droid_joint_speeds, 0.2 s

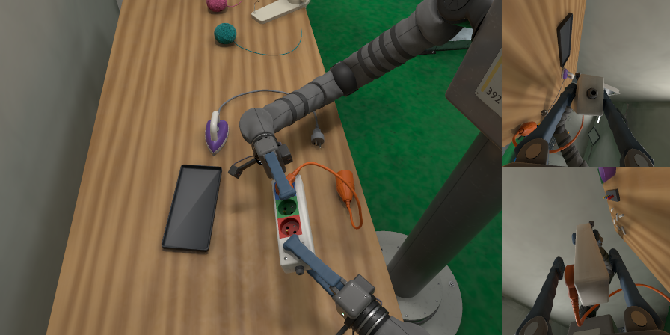R joints 22 29 -23 90 -77 74 3, 536 -60 170, 11 99 6, -25 9 -96, 94. L joints 27 34 -34 97 -79 49 -159, 572 31 166, 30 -95 -8, 24 0 97, 42. Camera 764 289 845, -22 -56 -80, -92 39 -1

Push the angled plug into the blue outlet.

[0.07, 0.16, -0.01, -0.07, 0.00, 0.18, -0.21, 0.24, 0.00, 0.00, 0.00, 0.00, 0.00, 0.00, 0.00, 0.74]
